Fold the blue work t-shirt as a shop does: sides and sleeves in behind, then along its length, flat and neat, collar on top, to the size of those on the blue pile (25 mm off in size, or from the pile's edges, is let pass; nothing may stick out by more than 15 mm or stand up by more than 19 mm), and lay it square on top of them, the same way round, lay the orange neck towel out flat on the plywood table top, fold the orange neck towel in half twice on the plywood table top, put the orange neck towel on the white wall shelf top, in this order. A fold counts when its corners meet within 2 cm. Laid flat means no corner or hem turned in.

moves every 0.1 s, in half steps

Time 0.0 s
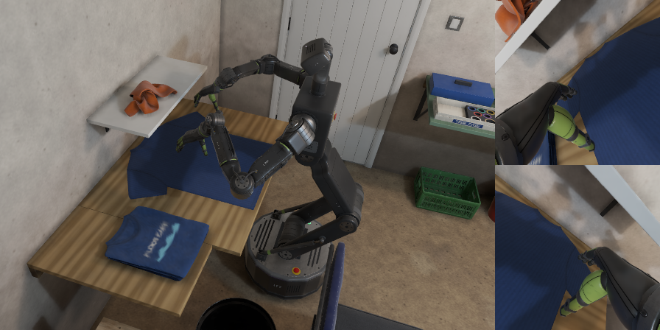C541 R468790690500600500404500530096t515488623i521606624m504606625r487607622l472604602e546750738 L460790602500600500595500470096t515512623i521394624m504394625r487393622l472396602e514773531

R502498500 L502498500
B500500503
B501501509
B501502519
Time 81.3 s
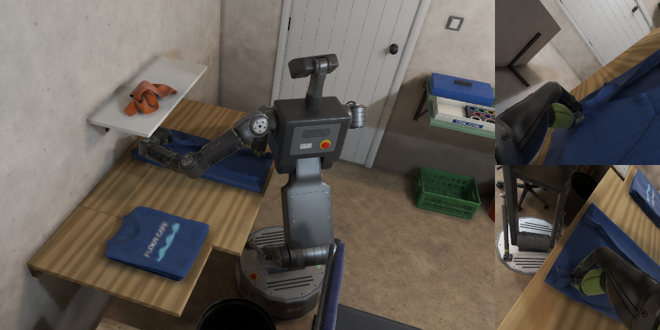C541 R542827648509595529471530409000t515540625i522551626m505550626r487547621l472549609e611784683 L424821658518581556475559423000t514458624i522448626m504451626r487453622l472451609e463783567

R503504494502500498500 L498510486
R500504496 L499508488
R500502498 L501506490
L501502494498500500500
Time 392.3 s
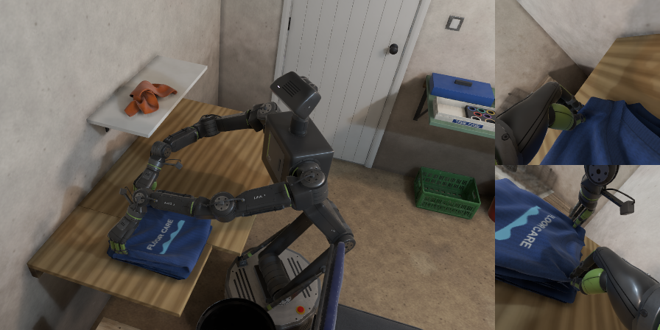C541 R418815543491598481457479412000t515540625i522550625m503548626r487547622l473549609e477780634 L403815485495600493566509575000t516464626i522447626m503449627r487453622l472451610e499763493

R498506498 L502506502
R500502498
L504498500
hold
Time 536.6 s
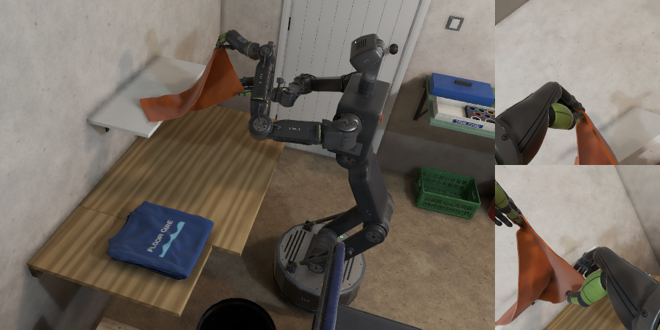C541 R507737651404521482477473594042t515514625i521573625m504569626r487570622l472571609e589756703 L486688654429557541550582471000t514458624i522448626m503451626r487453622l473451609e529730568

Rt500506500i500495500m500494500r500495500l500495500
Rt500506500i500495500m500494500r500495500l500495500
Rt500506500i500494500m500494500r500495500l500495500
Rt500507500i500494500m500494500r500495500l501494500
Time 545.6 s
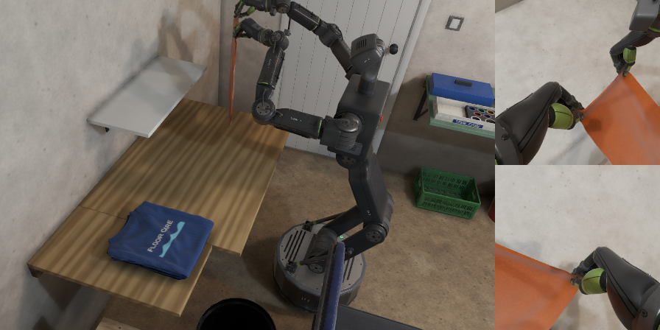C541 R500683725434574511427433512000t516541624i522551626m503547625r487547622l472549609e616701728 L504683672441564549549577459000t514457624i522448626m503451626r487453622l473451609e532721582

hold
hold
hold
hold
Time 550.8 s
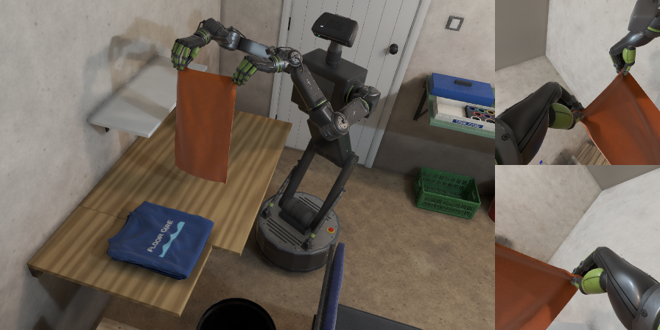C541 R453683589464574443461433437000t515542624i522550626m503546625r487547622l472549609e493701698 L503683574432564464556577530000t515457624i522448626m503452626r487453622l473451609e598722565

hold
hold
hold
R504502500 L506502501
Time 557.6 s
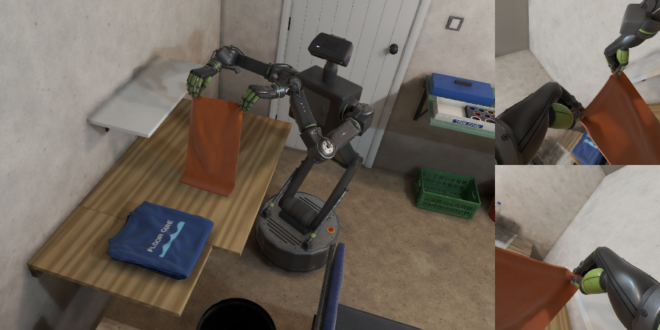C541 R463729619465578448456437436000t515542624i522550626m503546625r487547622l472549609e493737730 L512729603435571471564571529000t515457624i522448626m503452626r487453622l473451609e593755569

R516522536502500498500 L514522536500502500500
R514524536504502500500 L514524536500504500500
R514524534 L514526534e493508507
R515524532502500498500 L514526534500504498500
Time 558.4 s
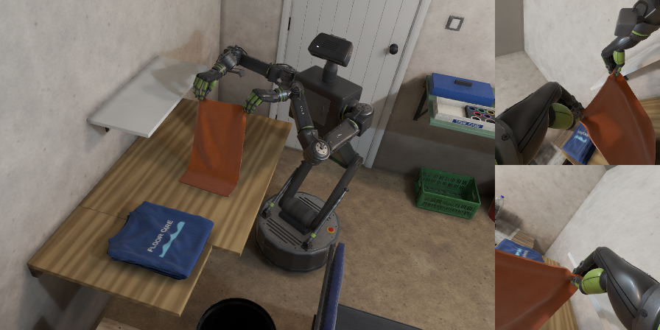C541 R468741633465579450454439435000t515542624i522550626m503546625r487547622l472549609e499744745 L516742618434571474566571526000t515457624i522448626m503452626r487453622l473451609e589761573

R512524523 L512522523500502500500
R510522521 L510520521
R508518517 L508520517500502500500
R508516515 L508516515
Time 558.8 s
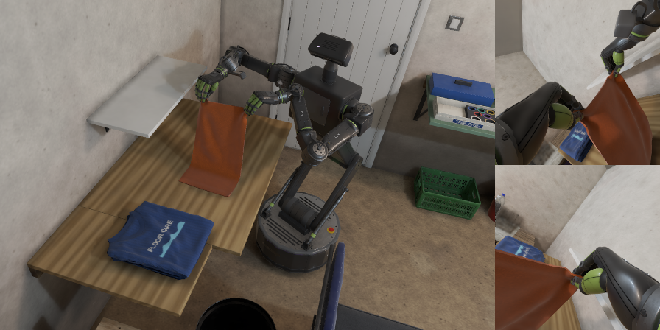C541 R469747638465579450454439435000t515542624i522550626m503546625r487547622l472549609e502746750 L517747622434571475566571525000t515457624i522448626m503452626r487453622l473451609e588764575

R507512511502500498500 L509512511500502500500
R505508509 L507508509
L504504502
hold
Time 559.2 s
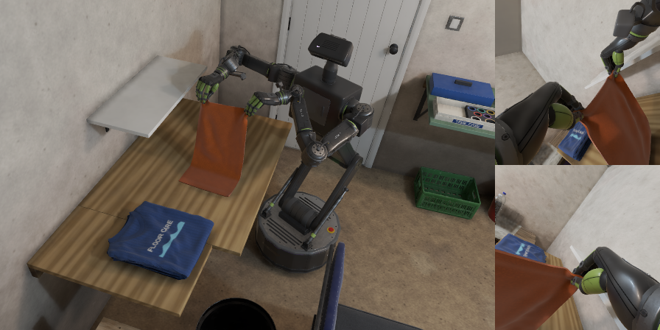C541 R469749639465580451453440435000t515542624i522550626m503546625r487547622l472549609e503747752 L518748624434571475566571525000t515457624i522448626m503452626r487453622l473451609e588765576

L504498500
hold
hold
hold
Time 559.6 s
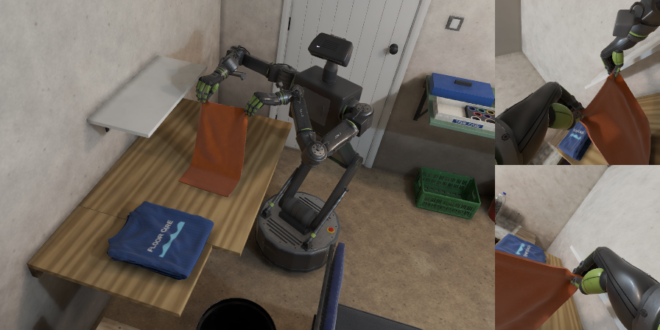C541 R469749639465580451453440435000t515542624i522550626m503546625r487547622l472549609e503747752 L518748624434571475566571525000t515457624i522448626m503452626r487453622l473451609e588765576

R506496499
R506496497 L504498498
hold
hold
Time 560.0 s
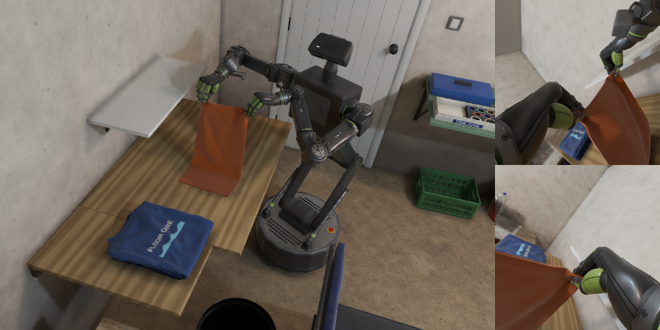C541 R470748639465580451453440435000t515542624i522550626m503546625r487547622l472549609e503747752 L518749623434571475566571525000t515457624i522448626m503452626r487453622l473451609e588766575

hold
hold
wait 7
R502498498 L502496498
R502498496 L502496496 B499499500
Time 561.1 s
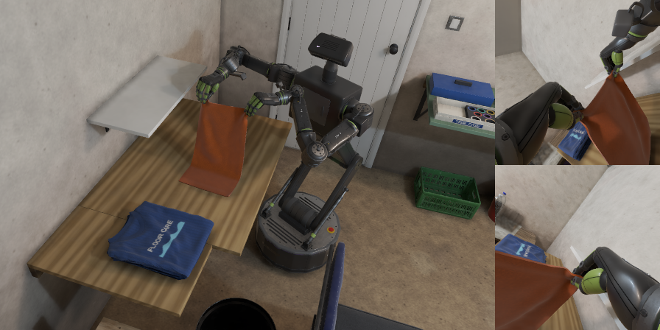C541 R470748639465580451453440435000t515542624i522550626m503546625r487547622l472549609e503747752 L518748623434571475566571525000t515457624i522448626m503452626r487453622l473451609e588766575

R502498496 L503498494 B498499500
R500496496 L503498494 B497499500
R501496492 L503498494 B496498500
R501496490 L501498490 B495497500
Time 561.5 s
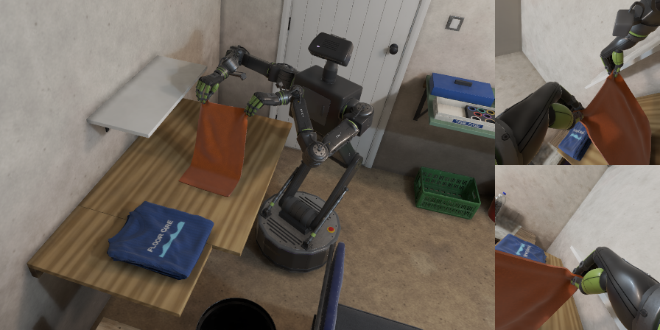C541 R470748639465580451453440435000t515542624i522550626m503546625r487547622l472549609e503746752 L518748623434571475566571525000t515457624i522448626m503452626r487453622l473451609e589766576

R499498490 L499498490 B494497500
R497498488 L499498488 B494497500
R500498486 L500498486e509496491 B493497500
R500498482 L498498482 B492496500
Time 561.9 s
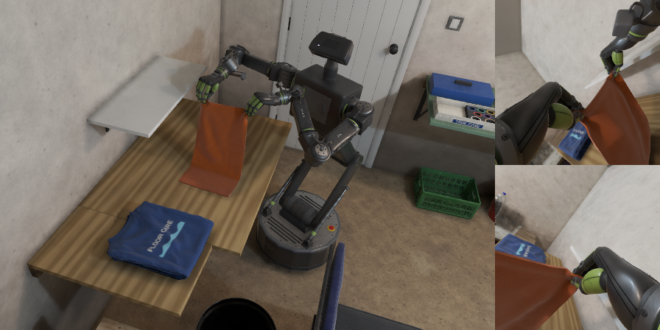C541 R470748639465580451453440435000t515542624i522550626m503546625r487547622l472549609e502746752 L518749623434571475566571525000t515457624i522448626m503452626r487453622l473451609e592766577

R498498482 L498496482 B492496500
R496496483 L498496482 B491495501
R496496481 L496498479 B490495501
R496498477 L496498479 B490495500
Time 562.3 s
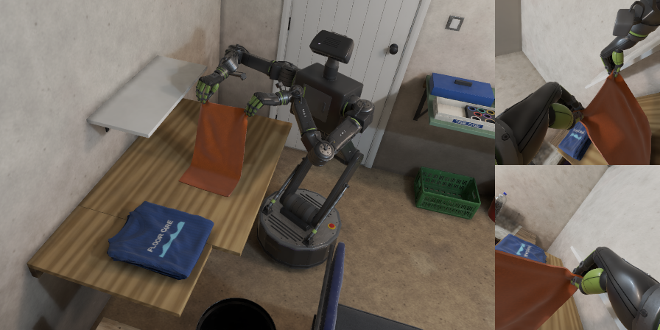C541 R470748639466580451454440435000t515542624i522550626m503546625r487547622l472549609e501745752 L518748623434571475566571525000t515457624i522448626m503452626r487453622l473451609e596766579

R496498477e490488477 L496498477 B490495500
R497498475 L497498474 B489494500
R495496473500500502500 L497498474 B488494500
R495498475 L495498475 B487494500
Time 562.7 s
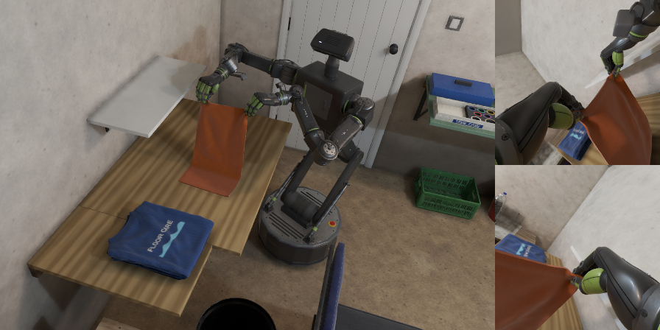C541 R470749638465580451453440435000t515542624i522550626m503546625r487547622l472549609e500744753 L518748623434571475566571525000t515457624i522448626m503452626r487453622l473451609e601767582

R495496473 L495498473 B486493501
R495496473 L495498471 B486493501
R495496471 L495498471 B486493500
R493498471 L495498471 B486493500
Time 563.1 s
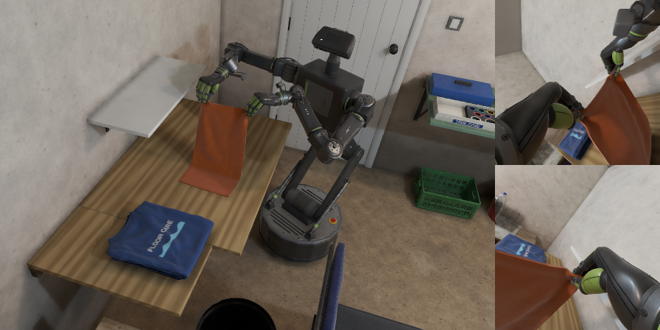C541 R470748639465580451454440435000t515542624i522550626m503546625r487547622l472549609e500743753 L518748623434571475566571525000t515457624i522448626m503452626r487453622l473451609e606768586

R493498469 L493498469e518496486 B486493500
R493498469 L493498469 B486492500
R493496469 L493496469 B485492500
R491496471 L493498469 B485492501
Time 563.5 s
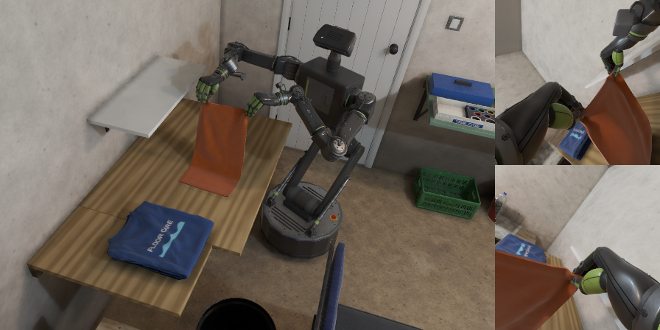C541 R470748638465580451454440435000t515542624i522550626m503546625r487547622l472549609e500742753 L518748623434571475566571525000t515457624i522448626m503452626r487453622l473451609e612768590

R493498469 L495498469 B484493501
R494498467 L496498467 B484493500
R494496467 L494498465 B484492500
R493496469 L494498467 B485492500
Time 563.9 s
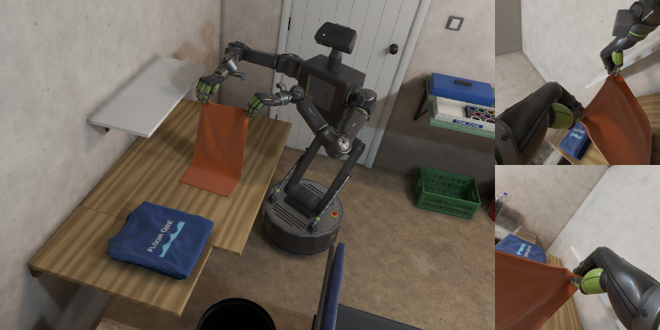C541 R470748638465580451454440435000t515542624i522550626m503546625r487547622l472549609e501742753 L519748623434571475566571525000t515457624i522448626m503451626r487453622l473451609e618768595

R491498469 L491498469500502500500 B485492500
R491498469e497492470 L492498467 B485492500
R494496467500502502500 L494498467 B484492501
R495494469 L495496469 B485492501
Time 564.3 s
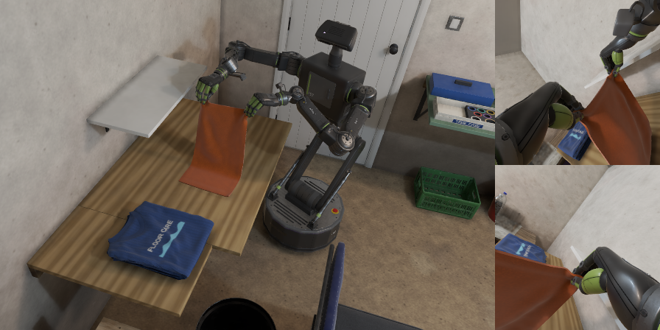C541 R470748638465580451454440435000t515542624i522550626m503546625r487547622l472549609e502740754 L518749623434571476566570525000t515457624i522448626m503451626r487453622l473451609e622768601

R495496469 L497496470 B485492500
R493498471 L493498469 B485493500
R491500471 L493500469e509494495 B486493500
R495496471 L495498471e507490495 B486493501
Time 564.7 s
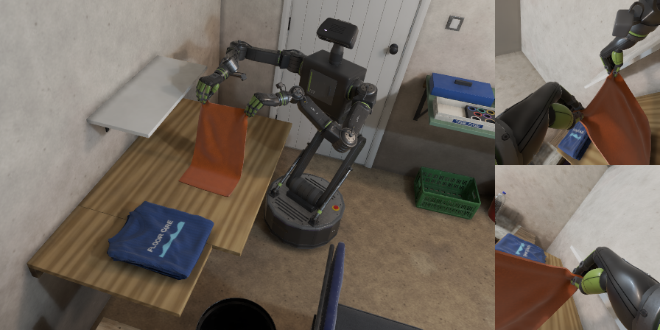C541 R470748639465580451453440435000t515542624i522550626m503546625r487547622l472549609e504740754 L518749623434571476566571525000t515457624i522448626m503451626r487453622l473451609e626768607

R493498471 L495498469 B486493501
R495498473 L495496473 B487493500
R495496473 L497494474 B487494500
R495498475 L495498475 B488494500
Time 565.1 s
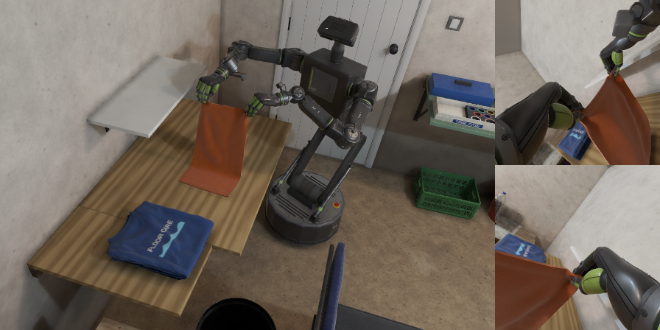C541 R470748638465580451454440435000t515542624i522550626m503546625r487547622l472549609e506740753 L518748623434571476566571525000t515457624i522448626m503451626r487453622l473451609e630766612

R497498475 L497498475 B488494500
R496496477 L497498475 B489494500
R496498479 L496498479 B489495501
R496496479 L498498480 B490495500
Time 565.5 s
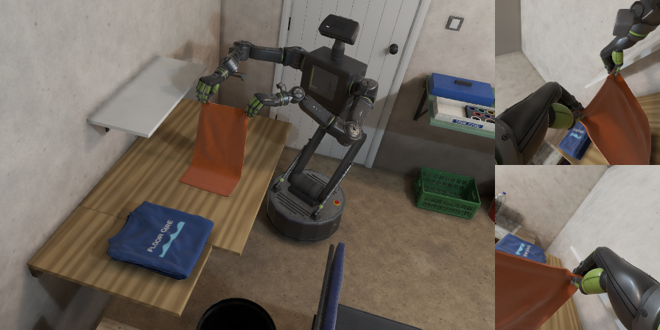C541 R470748638465580451454440435000t515542624i522550626m503546625r487547622l472549609e509740753 L519748623434571476566571525000t515457624i522448626m503451626r487453622l473451609e632766617

R496498481 L498498482 B491495500
R498498484 L498498482 B492495500
R498498484 L498498486 B492496500
R498496486 L498498484 B492497500
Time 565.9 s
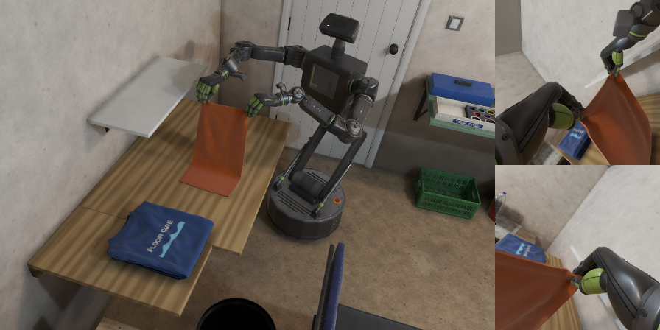C541 R470749638465580451454440435000t515542624i522550626m503546625r487547622l472549609e511740753 L518749623434571476566571525000t515457624i522448626m503451626r487453622l473451609e633766621

R501496488e504492480 L499496488 B493497500
R501496490500500500500 L501496488 B495497501
R499496490 L501498490 B495497501
R497500492 L499500492 B496498500
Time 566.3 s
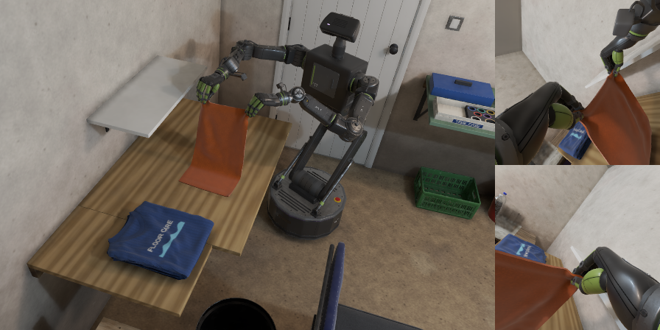C541 R470748638465580451454440435000t515542624i522550626m503546625r487547622l472549609e512739753 L519748623434571475566571525000t515457624i522448626m503451626r487453622l473451609e634765624

R501498494 L501498494 B497498500
L502496496 B498499500
R502496498 B498499500
hold
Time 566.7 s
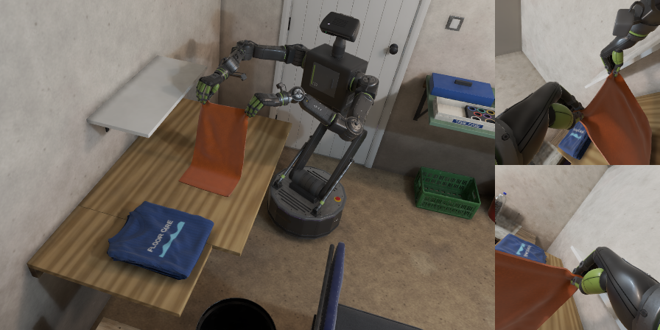C541 R470748638465580451454440435000t515542624i522550626m503546625r487547622l472549609e513739753 L519748623434571475566571525000t515457624i522448626m503451626r487453622l473451609e635765625

L504498500
R504498500
hold
hold
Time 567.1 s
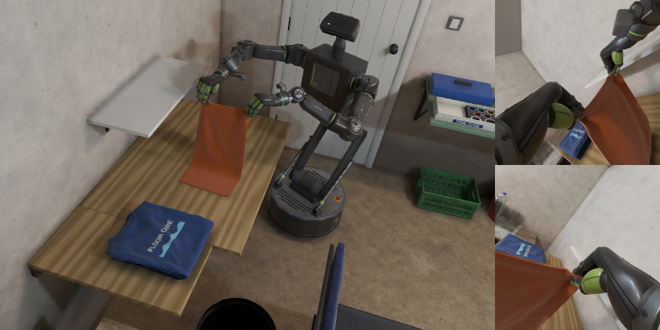C541 R470748638465580451454440435000t515542624i522550626m503546625r487547622l472549609e513739753 L519749623434571475566571525000t515457624i522448626m503451626r487453622l473451609e635765625

hold
hold
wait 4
R504498502
R505502507 L505502507
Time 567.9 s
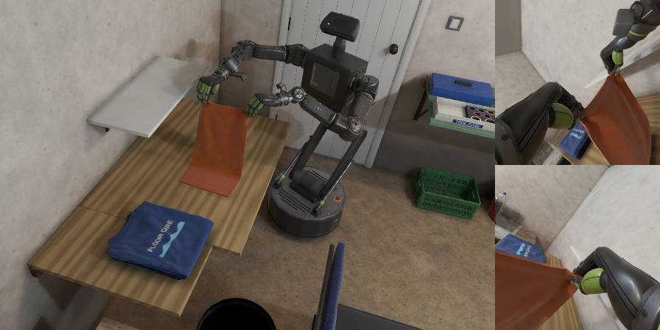C541 R471749639465580451454440435000t515542624i522550626m503546625r487547622l472549609e513739753 L519749623434571475566571525000t515457624i522448626m503451626r487453622l473451609e635765625

R507506513 L507506513
R506512519 L506512519
R508514523 L508514523
R509518525 L509518527500498500500
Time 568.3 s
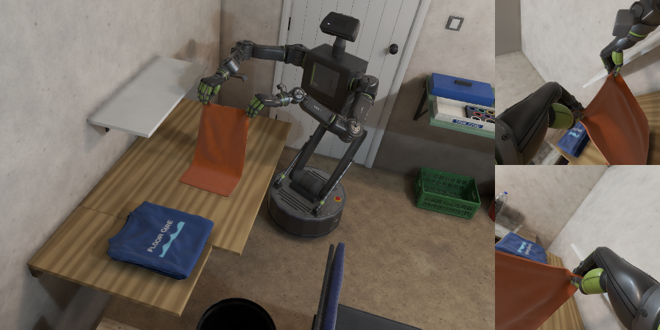C541 R472752642465580451454440435000t515542624i522550626m503546625r487547622l472549609e512741757 L520752627434571475566571525000t515457624i522448626m503451626r487453622l473451609e635768626

R509520529 L509522529
R510526533500498500500 L510526533
R510530537 L512528538
R512532542 L512532542500498500500
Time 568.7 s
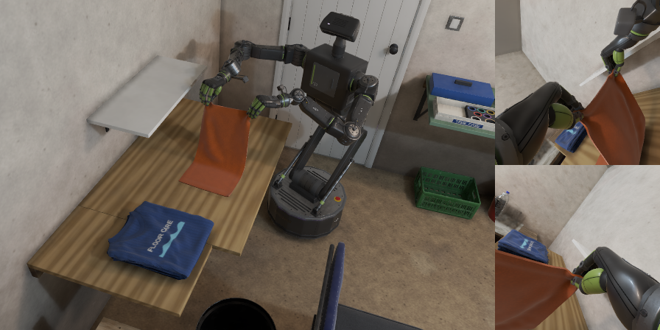C541 R473758650465580450454440435000t515542624i522550626m503546625r487547622l472549609e510744765 L522758634434571475566571526000t515457624i522448626m503451626r487453622l473451609e635773627

R513534544 L513536544
R513536544 L513538546500498500500
R515540546502498500500 L515538546e498530514
R515542546 L515540546500498500500e498528514
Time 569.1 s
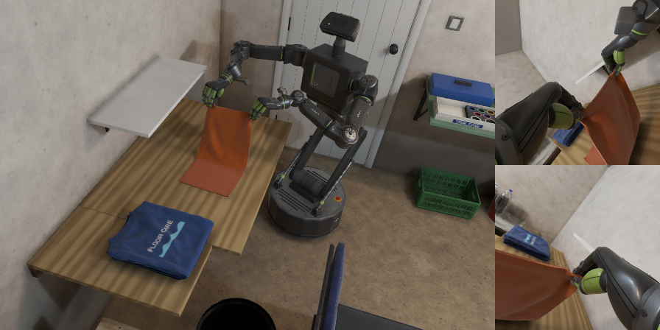C541 R476767660466580451455440434000t515542624i522550626m503546625r487547622l472549609e510749775 L524767644434571473565571527000t515457624i522448626m503451626r487453622l473451609e635780630

R515542546 L515542546
R515540544500498500500 L513542546500498500500
R513540544 L513542546
R513542544 L515542546500498498500
